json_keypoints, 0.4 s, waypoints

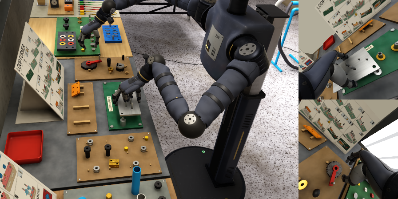R 620 -367 112, 0 0 -100, 99 16 0, 42, tips 15 18 124, 24 75 125, 6 75 125, -10 40 66, -21 39 60. L 488 57 65, 0 0 -100, -100 0 0, 83, tips 15 1 125, 24 -98 127, 7 -96 125, -10 -42 56, -22 -42 51. Base. Camera 685 1109 890, -21 -77 -60, -97 21 8
{"right": {"points": [619.9, -367.2, 232.0, 589.8, -372.0, 111.9, 650.7, -362.2, 112.1], "thumb": [15.1, 18.4, 124.0], "index": [23.7, 74.9, 125.0], "middle": [6.1, 75.3, 124.8], "ring": [-9.9, 40.3, 66.1], "little": [-21.4, 39.0, 60.0]}, "left": {"points": [487.8, 57.5, 185.4, 436.9, 57.3, 65.1, 539.9, 56.9, 65.6], "thumb": [15.4, 0.7, 124.7], "index": [23.5, -98.3, 126.6], "middle": [6.5, -96.4, 125.4], "ring": [-10.3, -41.8, 56.1], "little": [-21.8, -41.6, 51.0]}, "base": [0.0, 0.0, 0.000]}

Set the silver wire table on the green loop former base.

{"right": {"points": [619.8, -367.2, 232.0, 589.9, -372.0, 111.9, 650.5, -362.3, 112.1], "index": [23.7, 75.1, 125.0], "middle": [6.0, 75.5, 124.8], "ring": [-10.0, 40.6, 65.4], "little": [-21.2, 39.0, 60.1]}, "left": {"points": [484.6, 57.0, 184.2, 440.4, 57.1, 64.3, 528.6, 56.8, 64.2], "thumb": [15.4, -28.8, 123.8], "index": [22.4, -87.8, 128.4], "middle": [6.3, -79.5, 124.2], "ring": [-10.1, -41.6, 56.2], "little": [-21.4, -41.6, 50.8]}}
